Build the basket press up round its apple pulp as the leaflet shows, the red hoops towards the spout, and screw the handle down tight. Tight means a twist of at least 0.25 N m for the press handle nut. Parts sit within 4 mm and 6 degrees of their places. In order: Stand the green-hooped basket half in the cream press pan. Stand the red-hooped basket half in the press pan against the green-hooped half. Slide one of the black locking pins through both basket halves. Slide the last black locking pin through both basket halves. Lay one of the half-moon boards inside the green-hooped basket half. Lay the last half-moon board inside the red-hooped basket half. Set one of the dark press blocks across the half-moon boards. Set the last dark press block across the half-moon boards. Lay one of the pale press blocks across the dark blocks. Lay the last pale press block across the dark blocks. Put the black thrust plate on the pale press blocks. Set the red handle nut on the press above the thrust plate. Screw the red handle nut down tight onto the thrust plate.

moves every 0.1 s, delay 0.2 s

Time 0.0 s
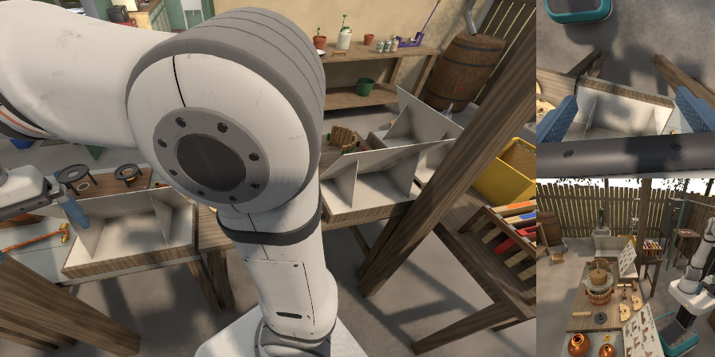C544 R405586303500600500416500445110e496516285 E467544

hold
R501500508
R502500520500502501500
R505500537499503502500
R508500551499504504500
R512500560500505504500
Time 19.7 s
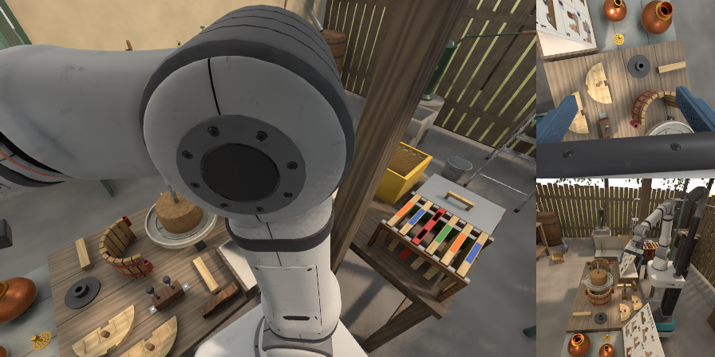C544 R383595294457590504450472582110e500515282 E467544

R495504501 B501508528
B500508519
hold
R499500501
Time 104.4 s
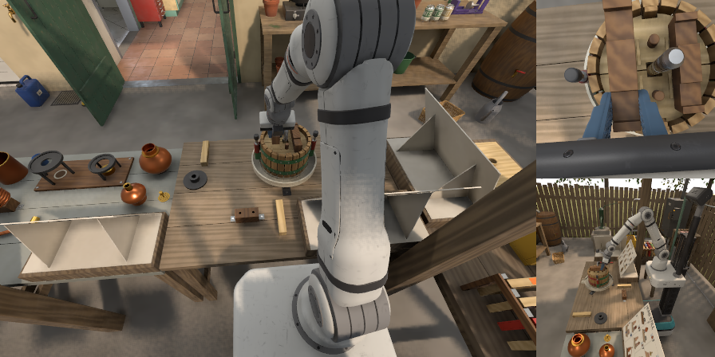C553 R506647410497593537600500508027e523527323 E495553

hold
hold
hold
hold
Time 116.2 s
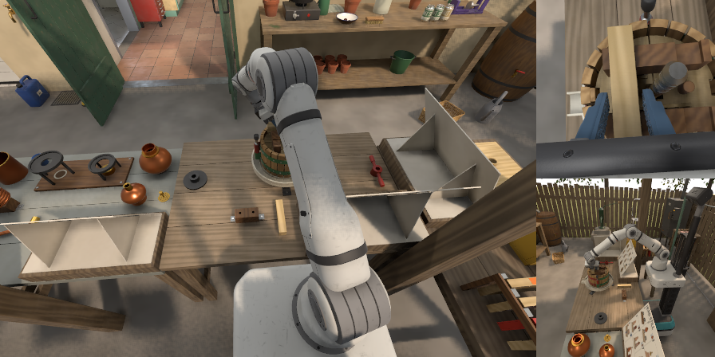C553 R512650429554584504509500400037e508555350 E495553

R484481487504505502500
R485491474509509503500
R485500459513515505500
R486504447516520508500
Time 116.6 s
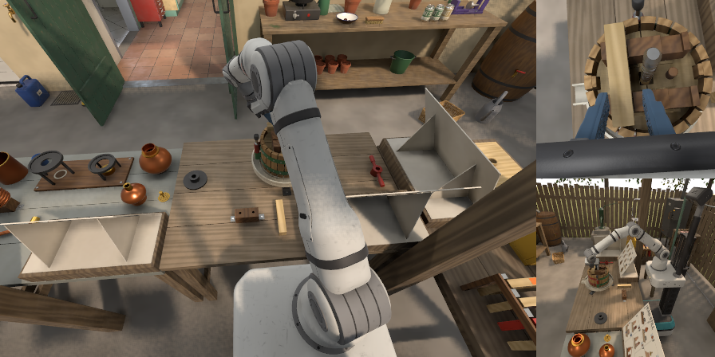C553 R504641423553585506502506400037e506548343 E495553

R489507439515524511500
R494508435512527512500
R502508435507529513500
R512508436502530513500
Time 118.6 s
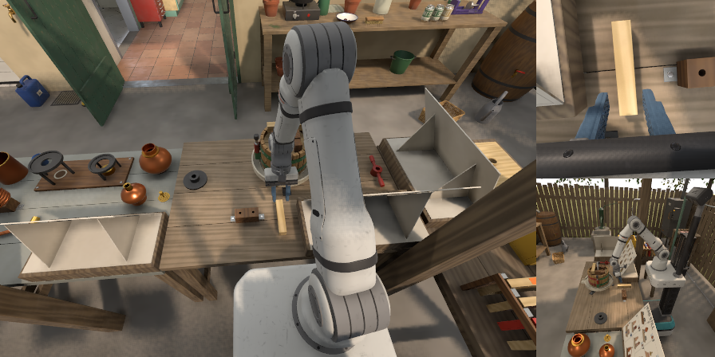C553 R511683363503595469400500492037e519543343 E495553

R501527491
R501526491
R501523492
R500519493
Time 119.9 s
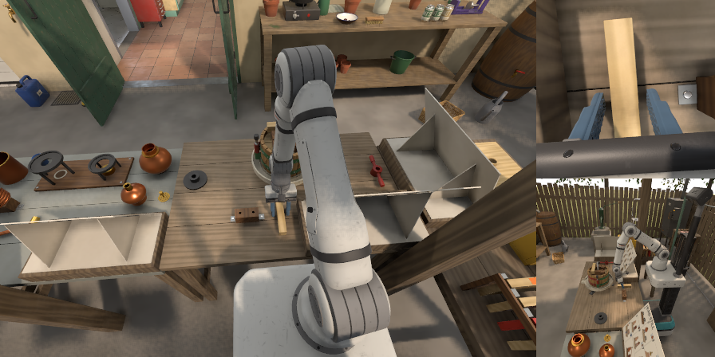C553 R511700358503595468400500492046e516555352 E495553

R500500500500500500464
hold
hold
R500498500
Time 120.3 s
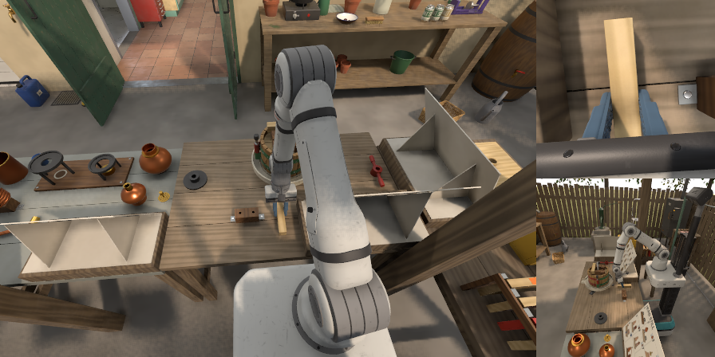C553 R511701358503595468400500492027e516555352 E495553

R500488500
R500476499500502500500
R500465499500507500500
R500458500500513500500
R500450502500521500500
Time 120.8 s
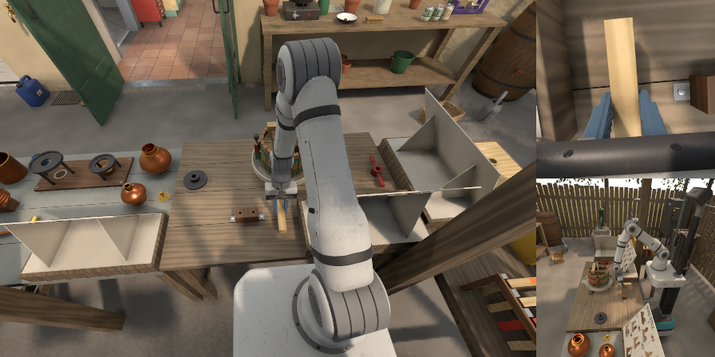C553 R511692358501595469400500496027e518548347 E495553

R501444503500527500500
R504442507500531500500
R507444513499533500500
R514450522499534501500
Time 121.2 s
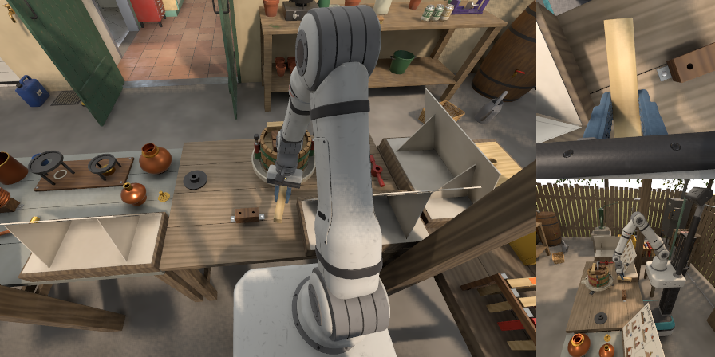C553 R512670360490595471405500532027e525532332 E495553

R520458531500534501500
R523467541500532500500
R521475549499531500500
R514479554500531500500
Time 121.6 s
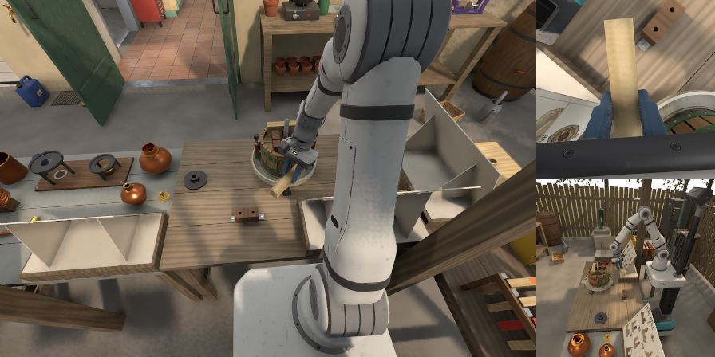C553 R519651372477595479431500573027e534526323 E495553

R506479556500531500500
R498479555501530500500
R493482553500527500500
R493492543501521500500
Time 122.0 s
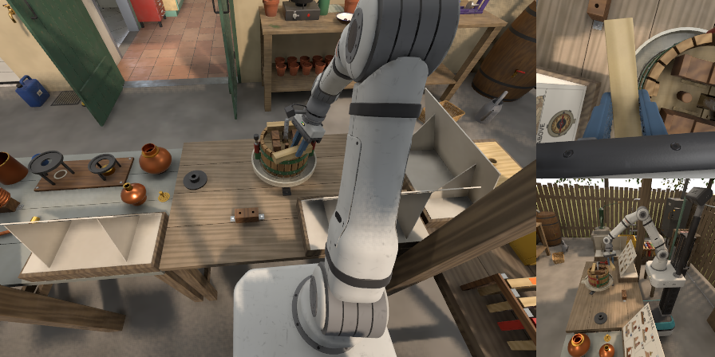C553 R522643395470595490469501595027e537529328 E495553

R494503530501514500500
R497512517501507500500
R499516509
R500512504
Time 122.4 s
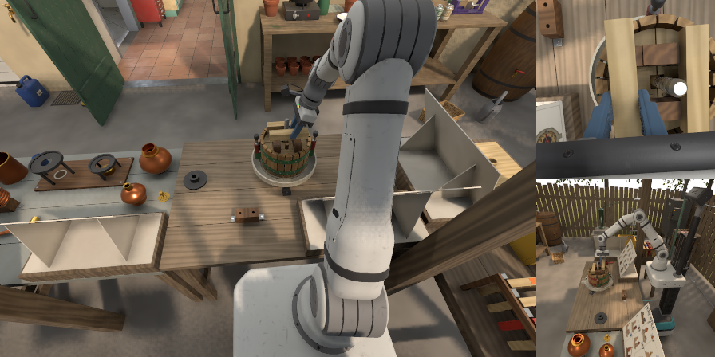C553 R520643409469595497491500600027e537533334 E495553

R500504501500500500500
hold
hold
hold
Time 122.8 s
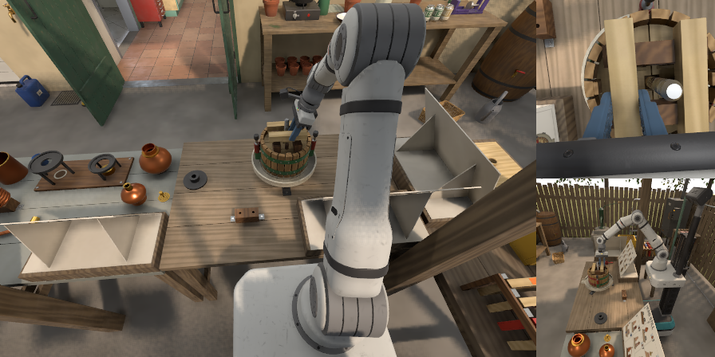C553 R520646410469595497492500600027e537535336 E495553

R500504500
R500509500
R500511500
R500509500
R500506499
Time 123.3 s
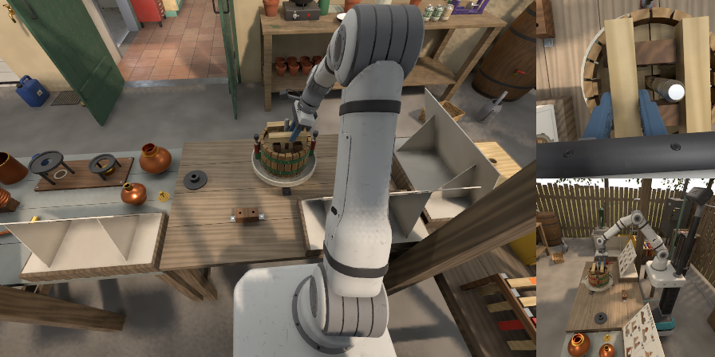C553 R520648410469595497491500600027e537536337 E495553

R500505499
R500503500
hold
R500501500
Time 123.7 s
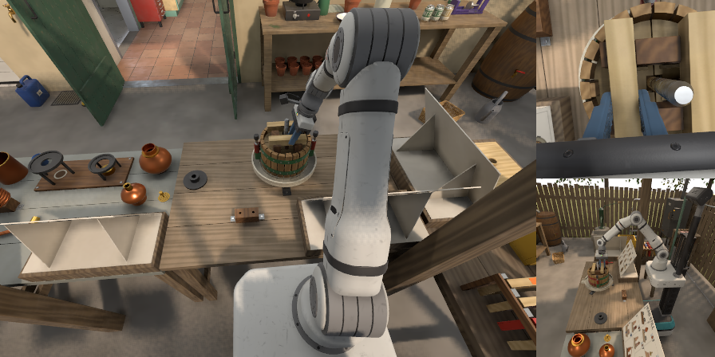C553 R520651410469595497491500600027e537537338 E495553

hold
R500501500500500500510
hold
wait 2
R500498500
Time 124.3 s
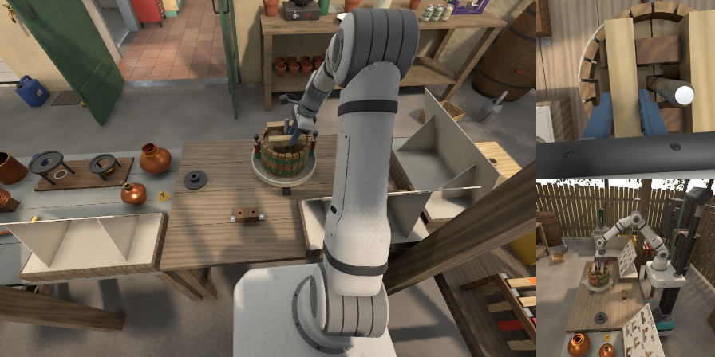C553 R520651410469595497491500600037e537537338 E495553

R503490500
R506480500
R509472500
R508469500
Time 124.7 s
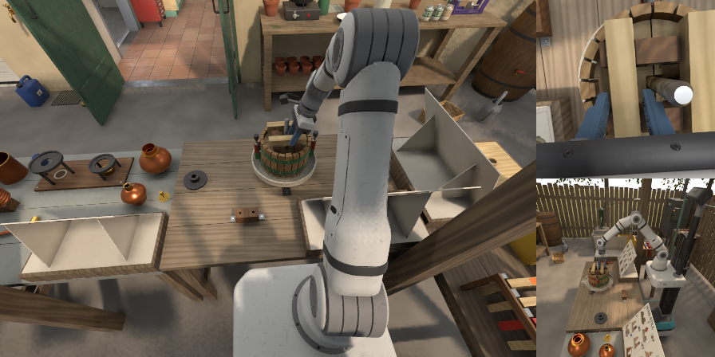C553 R520649410469595497491500600037e537536336 E495553

R503464500500501501500
R496462498500502502500
R485469494502504502500
R473483489503504503500
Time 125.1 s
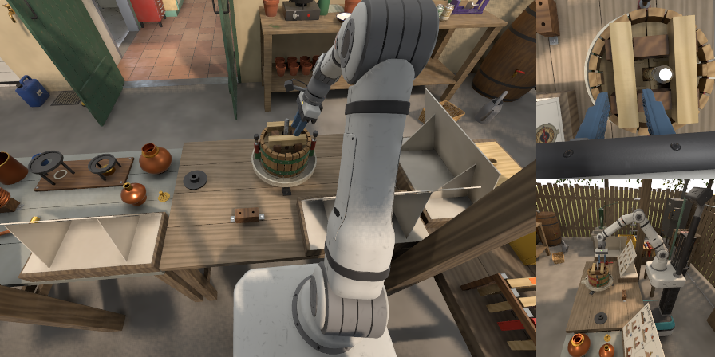C553 R522635410468595498493500600037e538531330 E495553

R460501484504504504500
R453516481505505504500
R450526480505505504500
R449531481504504504500
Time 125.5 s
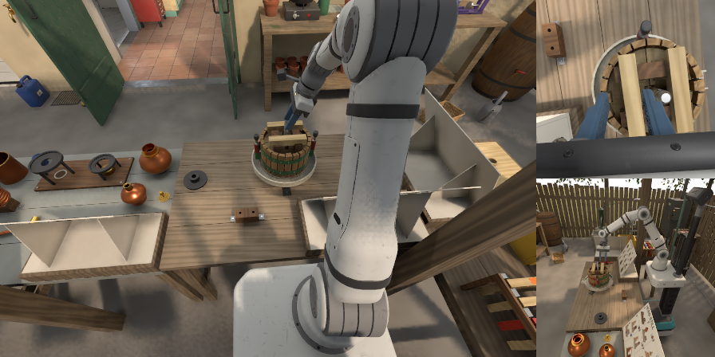C553 R510630405464593504499495600037e533526323 E495553

R449533485503504504500
R449535489502504503500
R449535492501503503500
R448535495500503504500
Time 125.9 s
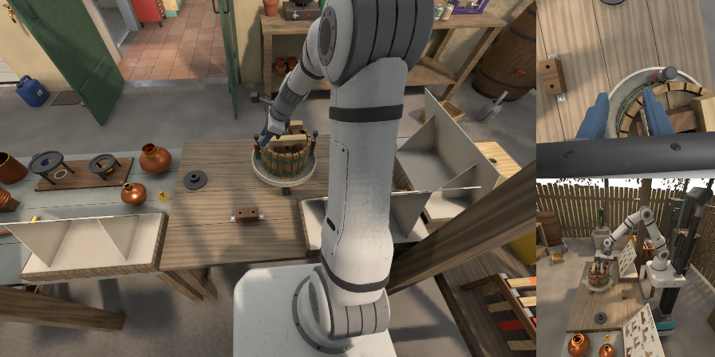C553 R491642398460591511505490599037e526526323 E495553

R448535499500503504500
R447535501499503503500
R447535503498502503500
R447535505497502504500
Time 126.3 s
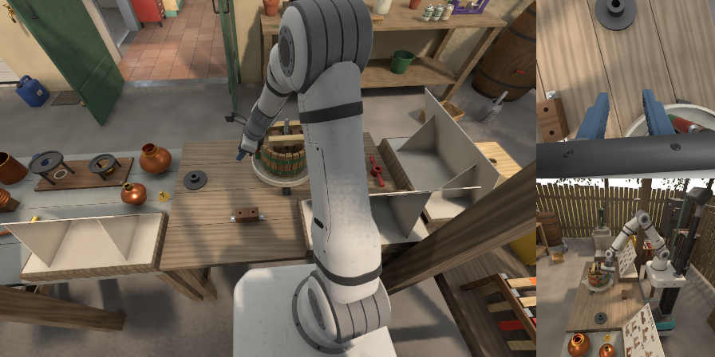C553 R467658395457589513510490599037e512536332 E495553

R447534507497502504500
R447534508497502503500
R450532508497502503500
R455529508497502503500
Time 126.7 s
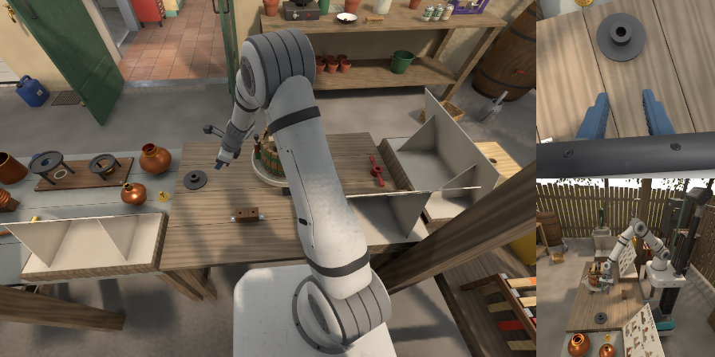C553 R445673397454588511514495599037e498550341 E495553

R465522507497502502500
R476515505
R488507503
R496502501500500501500
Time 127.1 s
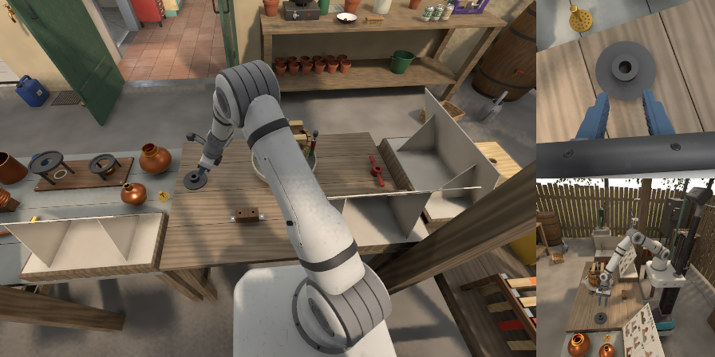C553 R429684400452587508517500599037e489562345 E495553

hold
hold
R496507501500500500523
R492514502
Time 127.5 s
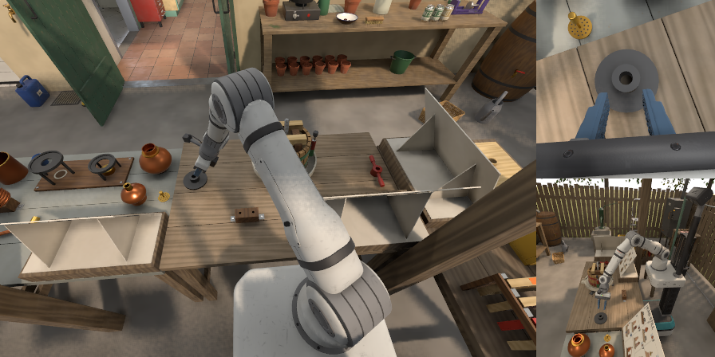C553 R427685400451587508517500599037e488562345 E495553

R490518502
R490518502
R488519502
R487522502
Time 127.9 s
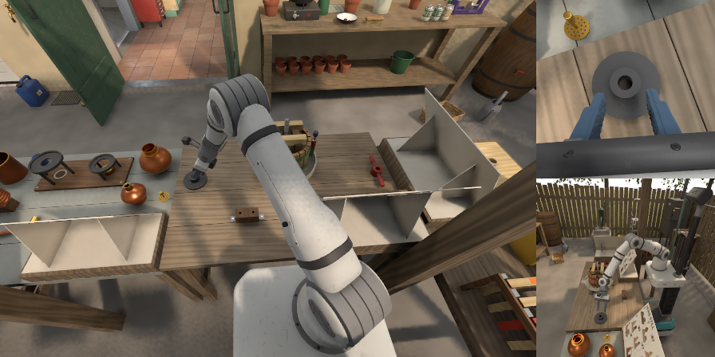C553 R424691401451587508517501599054e485569347 E495553

R489519502
R492514501
R496506501
hold
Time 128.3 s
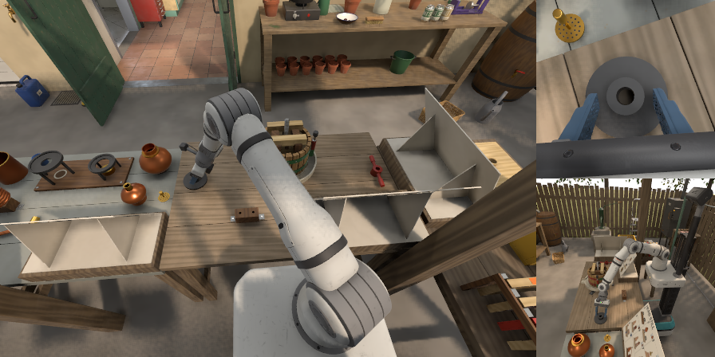C553 R419699401451587508517501599060e482576349 E495553

hold
hold
hold
R500500500500500500460
